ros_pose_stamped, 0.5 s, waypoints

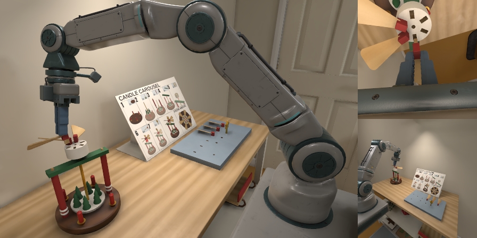R 608 290 287, -9 27 -96, -98 15 14, 9. Base. Camera 58 556 544, 51 -76 -40, -83 -56 -1
pose: {position: {x: 0.6079, y: 0.2899, z: 0.2870}, orientation: {x: -0.637, y: 0.757, z: 0.135, w: 0.051}}
gripper: {position: 0.0090}
base: {forward: 0.0000, left: 0.0000, turn_left: 0.000}

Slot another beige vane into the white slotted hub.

pose: {position: {x: 0.6073, y: 0.2891, z: 0.2764}, orientation: {x: -0.637, y: 0.757, z: 0.132, w: 0.055}}
gripper: {position: 0.0000}
base: {forward: -0.0001, left: 0.0000, turn_left: 0.000}
